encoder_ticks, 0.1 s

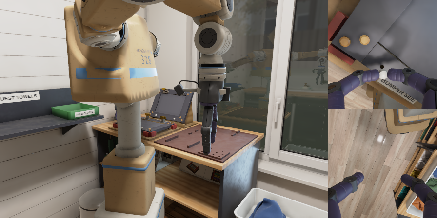R joints 103 54 -103 121 -84 5 77, 322 -330 1133, 0 0 -100, 17 99 0, 61, tips 0 -39 146, 0 38 147. L joints -47 58 -117 46 72 -11 -59, -257 583 921, 10 2 -99, 97 23 10, 10, tips 0 15 129, 0 -11 130. Torso joints 706. Base. Camera 308 -832 1310, -18 96 -19, 98 19 0
3222,2657,874,3429,1095,2108,2923,61,0,-39,146,0,38,147,1518,2705,720,2574,2866,1925,1374,10,0,15,129,0,-11,130,706,0,0,2048

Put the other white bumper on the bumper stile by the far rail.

3222,2657,874,3429,1095,2108,2924,61,0,-39,146,0,39,147,1479,2653,756,2468,2877,1924,1417,0,0,12,128,0,-8,128,706,0,0,2048
